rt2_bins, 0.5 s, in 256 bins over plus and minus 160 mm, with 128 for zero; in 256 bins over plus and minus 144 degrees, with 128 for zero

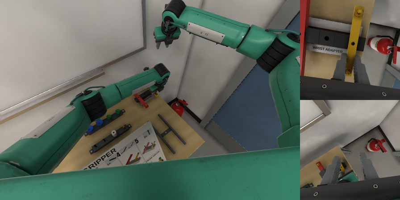R 755 -138 325, 42 7 -90, 17 -99 0, 40. L 666 -91 56, 19 12 -97, 54 -84 0, 15. Base. Camera 129 -9 742, 57 -6 -82, -10 -99 0

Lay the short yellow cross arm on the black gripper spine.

0 128 128 128 128 128 128 163 128 128 121 128 128 128 238 128 128 128
